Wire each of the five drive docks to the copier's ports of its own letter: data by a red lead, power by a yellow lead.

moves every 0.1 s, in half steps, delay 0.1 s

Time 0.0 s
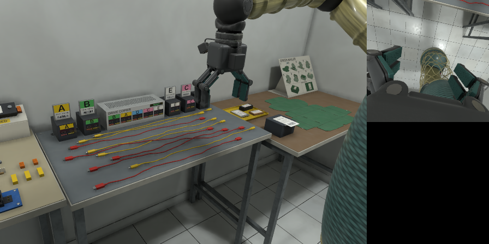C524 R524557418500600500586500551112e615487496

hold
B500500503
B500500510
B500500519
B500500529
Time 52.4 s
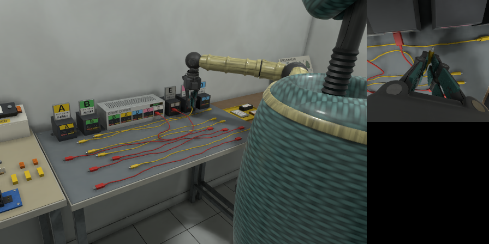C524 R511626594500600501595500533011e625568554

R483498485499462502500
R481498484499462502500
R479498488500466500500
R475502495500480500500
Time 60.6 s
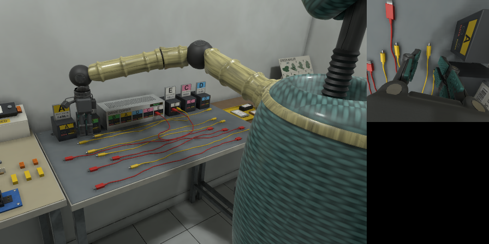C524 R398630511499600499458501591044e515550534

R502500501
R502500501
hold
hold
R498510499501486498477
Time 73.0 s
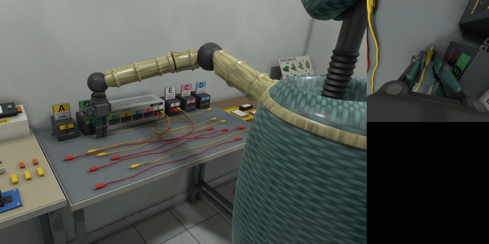C524 R409641528495600505439493579021e527553541

R501502498
hold
R500498500500500500479
hold
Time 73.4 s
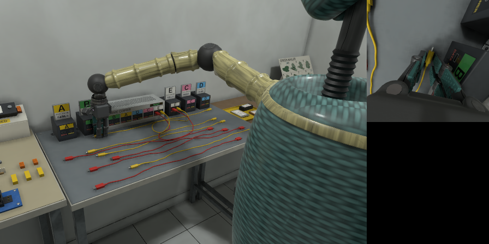C524 R409642528495600505439493579020e527553541

hold
hold
hold
hold
R503480495e503496502
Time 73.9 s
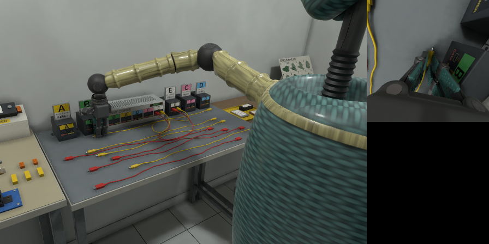C524 R409642528495600505439493579011e527553541

R508460491500502500500e510486503
R520444486500510500500e524474507
R536442482500520500500e533468510
R551448481498530499500e543466514
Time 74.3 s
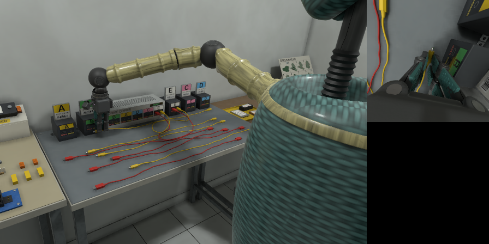C524 R413631526495600505445493583011e532548543

R561460480497536498500e548474517
R566470478498538496500e552482519
R569476478499540497500
R570478479498540499500
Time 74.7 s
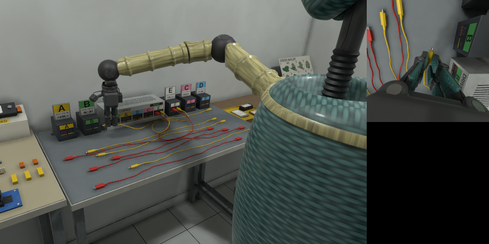C524 R427624521497600505470494595011e543543547

R572476480497538498500
R571476481497538498500e555494516
R571478481497540498500
R571480486497540498500
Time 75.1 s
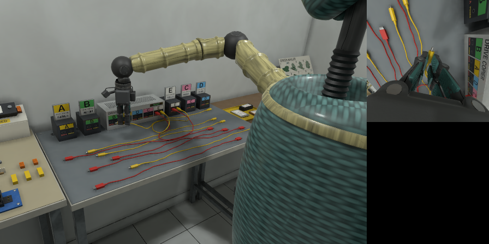C524 R442619517498600504499496600011e556540550

R572480491498538499500
R572482500498538499500e570502515
R571486514498540499500e570512515
R560496535497540498500e568516514
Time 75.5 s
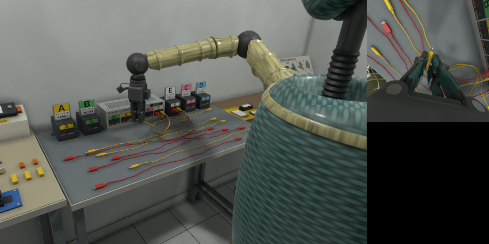C524 R458615518499600503528497596011e571541554

R543504553497538498500e556518512
R523512564498538499500e537518508
R505518570500538500500e520516505
R493520570500538500500e510512503
